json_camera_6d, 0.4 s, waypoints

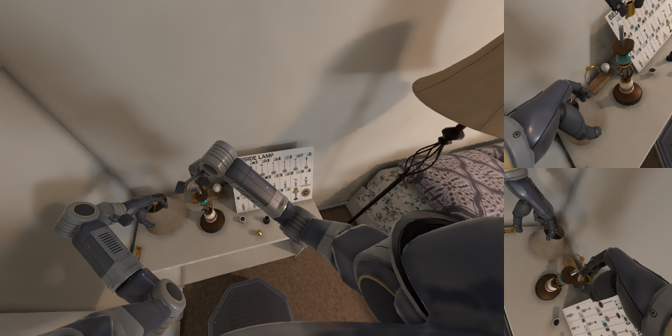R -172 60 604, 1 64 77, -74 -52 43, 10, tips 15 34 124, 24 59 125, 6 59 125, -10 43 56, -22 42 51. L -359 180 641, 20 65 73, -21 76 -62, 64, tips 15 -7 125, 24 -87 126, 6 -86 125, -10 -40 66, -21 -39 60. Base. Camera 832, 0 -64 -77
{"right": {"position": [-0.172, 0.060, 0.604], "rotation": [-0.671, 0.574, -0.469, -0.741, -0.515, 0.431], "gripper": 0.010, "thumb": [0.015, 0.034, 0.124], "index": [0.024, 0.059, 0.125], "middle": [0.006, 0.059, 0.125], "ring": [-0.010, 0.043, 0.056], "little": [-0.022, 0.042, 0.051]}, "left": {"position": [-0.359, 0.180, 0.641], "rotation": [0.956, 0.027, -0.292, -0.210, 0.756, -0.620], "gripper": 0.064, "thumb": [0.015, -0.007, 0.125], "index": [0.024, -0.087, 0.126], "middle": [0.006, -0.086, 0.125], "ring": [-0.010, -0.040, 0.066], "little": [-0.021, -0.039, 0.060]}, "base": [0.000, 0.000, 0.000]}

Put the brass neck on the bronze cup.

{"right": {"position": [-0.180, 0.057, 0.600], "rotation": [-0.667, 0.573, -0.476, -0.745, -0.514, 0.424], "gripper": 0.000, "thumb": [0.016, 0.043, 0.121], "index": [0.022, 0.053, 0.123], "middle": [0.006, 0.054, 0.123], "ring": [-0.010, 0.042, 0.056], "little": [-0.022, 0.042, 0.051]}, "left": {"position": [-0.359, 0.179, 0.641], "rotation": [0.956, 0.027, -0.291, -0.211, 0.756, -0.620], "gripper": 0.064, "thumb": [0.015, -0.008, 0.125], "index": [0.024, -0.087, 0.126], "middle": [0.006, -0.087, 0.125], "ring": [-0.010, -0.040, 0.066], "little": [-0.021, -0.039, 0.060]}, "base": [0.000, 0.000, 0.000]}
